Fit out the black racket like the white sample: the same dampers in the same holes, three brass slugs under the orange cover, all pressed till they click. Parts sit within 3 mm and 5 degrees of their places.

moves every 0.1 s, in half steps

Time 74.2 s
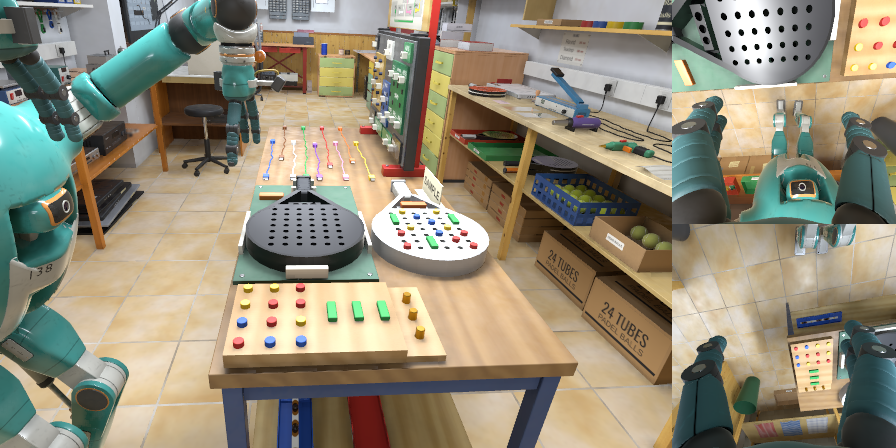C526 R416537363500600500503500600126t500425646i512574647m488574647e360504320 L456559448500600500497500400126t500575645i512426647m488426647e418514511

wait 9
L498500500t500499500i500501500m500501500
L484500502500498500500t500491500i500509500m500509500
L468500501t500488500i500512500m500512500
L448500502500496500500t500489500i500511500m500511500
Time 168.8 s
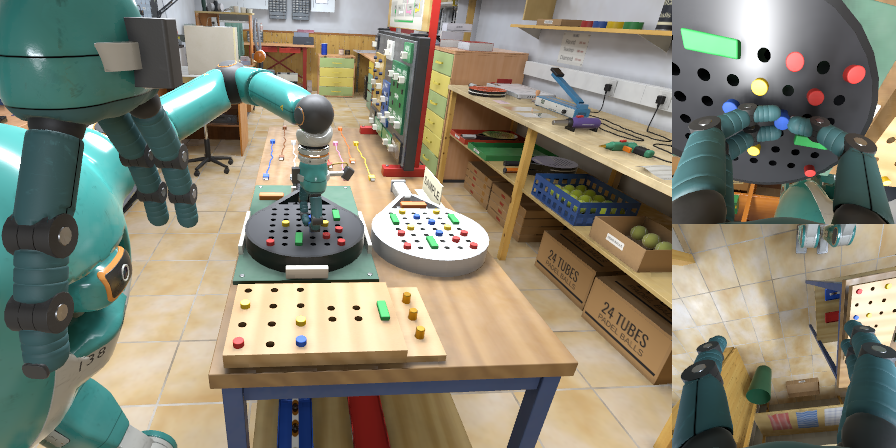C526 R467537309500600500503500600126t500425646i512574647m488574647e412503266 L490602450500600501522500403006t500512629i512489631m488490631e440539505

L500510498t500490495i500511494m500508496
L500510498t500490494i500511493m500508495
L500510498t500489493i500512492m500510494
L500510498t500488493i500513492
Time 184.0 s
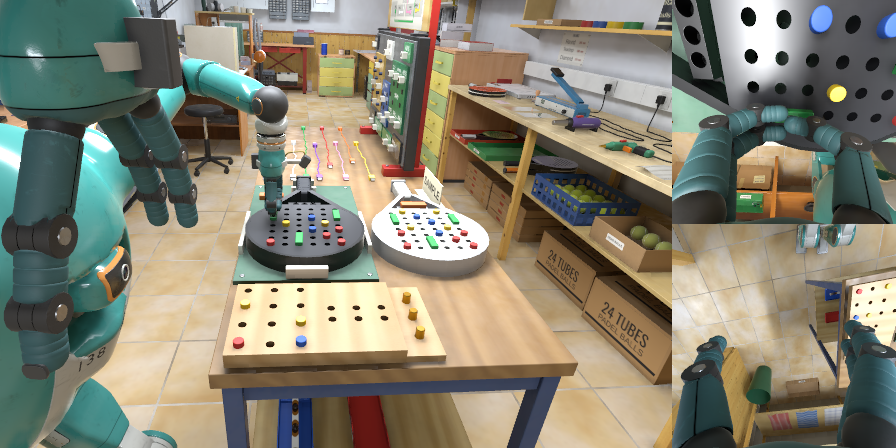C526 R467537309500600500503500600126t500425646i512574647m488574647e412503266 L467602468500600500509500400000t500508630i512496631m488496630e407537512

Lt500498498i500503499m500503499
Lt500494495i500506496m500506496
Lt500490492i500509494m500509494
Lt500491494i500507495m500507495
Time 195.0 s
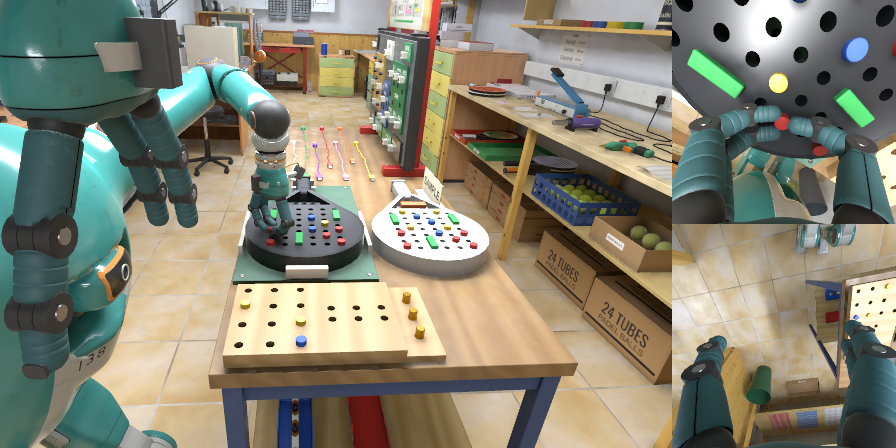C526 R467537308500600500503500600126t500425646i512574647m488574647e412503266 L469604448500600500568501426007t500513629i512489630m488490630e428538510

L500490500t500503500i500497500m500497500
L500482498t500504500i500496500m500496500
L504476485500498498500i500496500m500495500
L511472467
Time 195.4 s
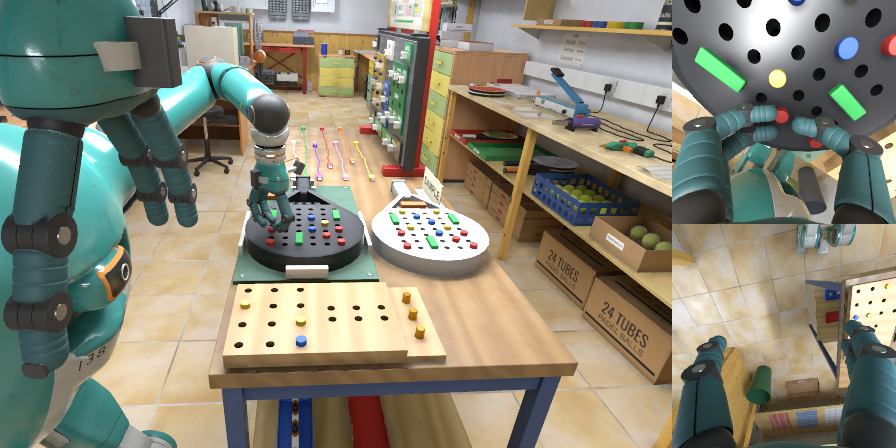C526 R467537309500600500503500600126t500425646i512574647m488574647e412503266 L469602447500600500568500427014t500517629i512486630m488486630e429538509

L518478442500498500500i500498500
L524488421500496500500
L528496408500496500500
L530500404500496500500e605502432
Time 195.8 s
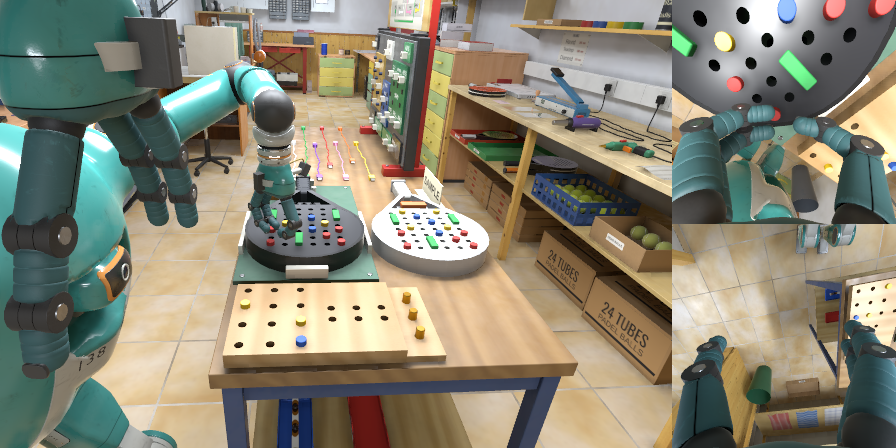C526 R467537309500600500503500600126t500425646i512574647m488574647e411503266 L474598430500600501570500429018t500518629i512483630m488483631e449539500

L528500402500494500500e596496423
L526500403500494500500
L528500402498496500500
L528502404498496500500
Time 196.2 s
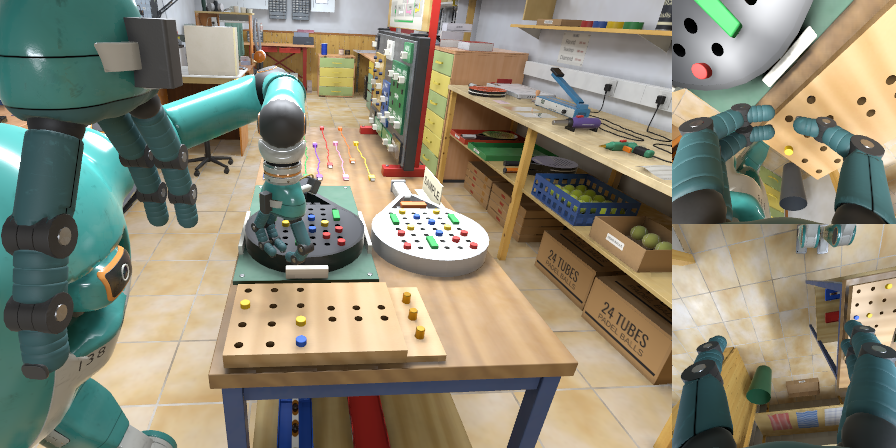C526 R467537308500600500503500600126t500425646i512574647m488574647e412503266 L480598409500600501573501431018t500518629i512483630m488483631e468539482

L528502404500494498500
L528500402500494498500
L528504402498496498500e541498409
L528510406498496500500
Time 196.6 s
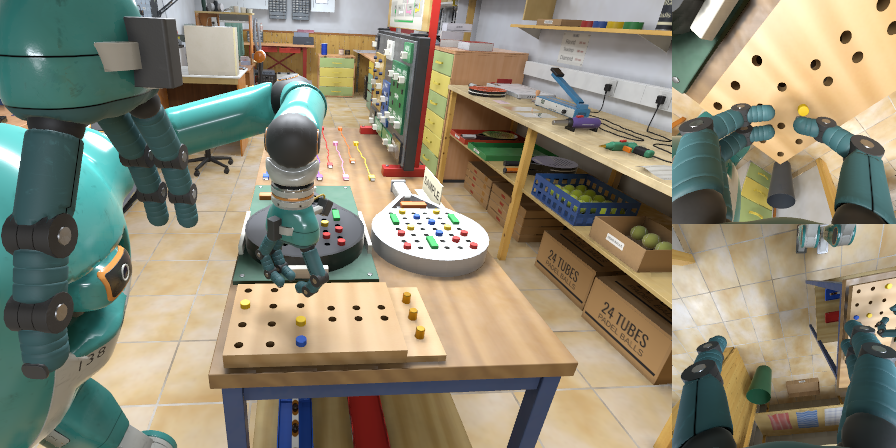C526 R467537308500600500503500600126t500425646i512574647m488574647e411503266 L486598387500600501575501434018t500518629i512483630m488483631e480540461

L524522419498496500500
L519534434500496498500
L512536459
L504532481
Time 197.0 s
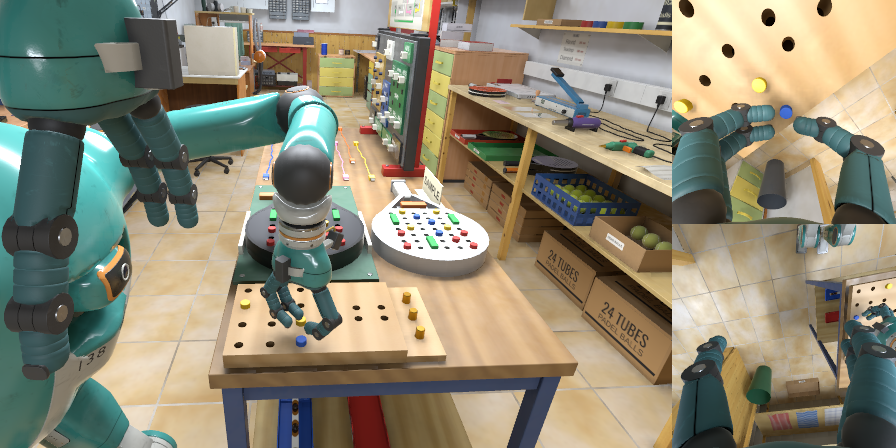C526 R467537308500600500503500600126t500425646i512574647m488574647e412503266 L490604372500600501577501436018t500518629i512483630m488483631e484543446

L502520496
L502506500498500500500
hold
hold
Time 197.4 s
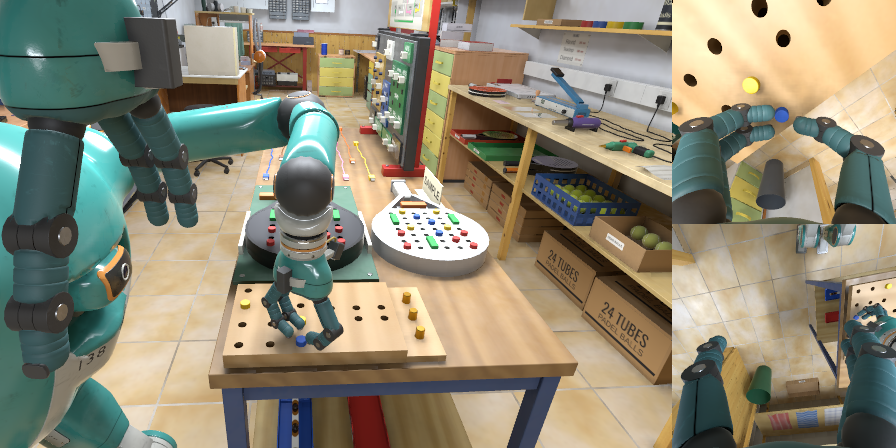C526 R467537309500600500503500600126t500425646i512574647m488574647e411503266 L491607372500600500577500436018t500518629i512483630m488483631e485545446

L498506502
L498512502
L500516502
L500516500t500495500i500504500m500504500
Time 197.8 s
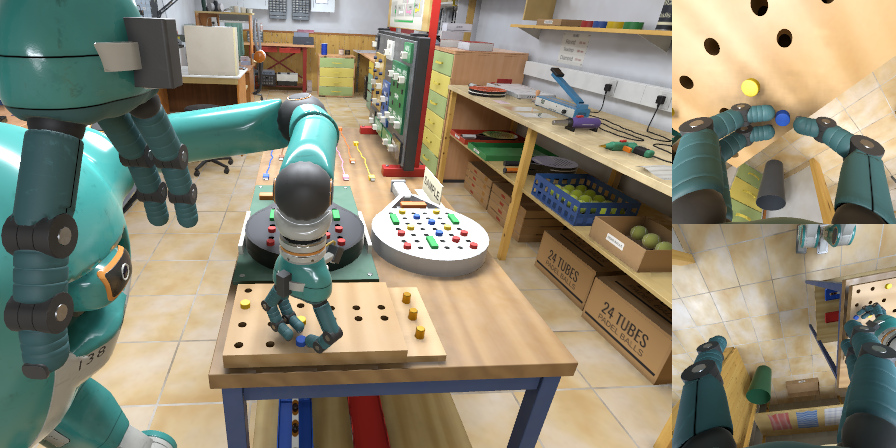C526 R467537309500600500503500600126t500425646i512574647m488574647e411503266 L490608372500600500577500436018t500518629i512483630m488483631e485546446

L500510500i500505500m500505500
L500504500t500495500m500505500
Lt500497500i500505500m500505500
Lt500502500i500505500m500505500
